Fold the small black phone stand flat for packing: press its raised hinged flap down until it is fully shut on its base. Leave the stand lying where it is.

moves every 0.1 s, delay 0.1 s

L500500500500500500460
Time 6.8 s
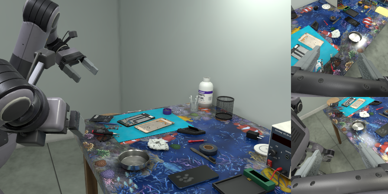C517 R456552369499559581600502500094e404560298 L446553496573559467454508412094e425496449

L507504501500499500460e497499498
L518510502500496500460e497500496
L532517502499494500500e509507494
L544522503499492501460e522516492
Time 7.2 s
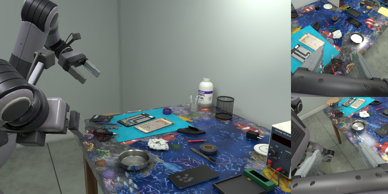C517 R456552368499559581600502500094e404560298 L451556496575559470457508410062e425496448

L551527505499490501460e527522490
L552527505499490500463
L551527504498490500500
L552527504498490500500
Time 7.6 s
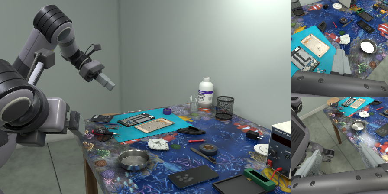C517 R456552369499559581600502500094e404560298 L471567498577560478469506405000e434503445

L552528505499489500500
L552528505499489500500e518524491
L551527504499490500500e516523494
L551527504499490501500e516524495
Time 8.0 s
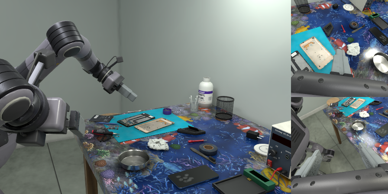C517 R456552368499559581600502500094e404560298 L493578500579560489483503401000e443514441

L552528505499489501500e516526497
L552528505499489500500e516526499
L547525504499490500500e515526501
L541521504499492500500e513527499
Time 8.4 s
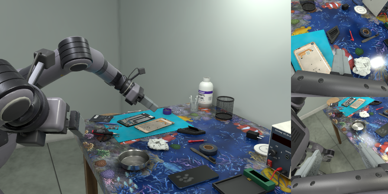C517 R456552369499559581600502500094e404560298 L514590502579561499498501400000e450524440

L532517503499494500500
L523512502500495500500
L513506502500497500500
hold
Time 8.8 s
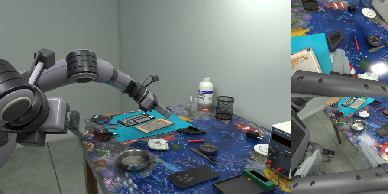C517 R456552369499559581600502500094e404560298 L526596503579562505506500400000e454533440

hold
hold
L513501504
L526503509
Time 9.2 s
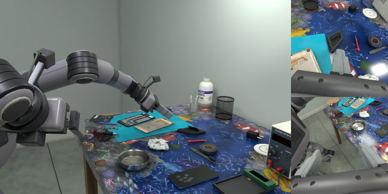C517 R456552368499559581600502500094e404560298 L527597503579562505507500400000e455534441

L539506514
L545508516
L545509516e512519533
L538511513
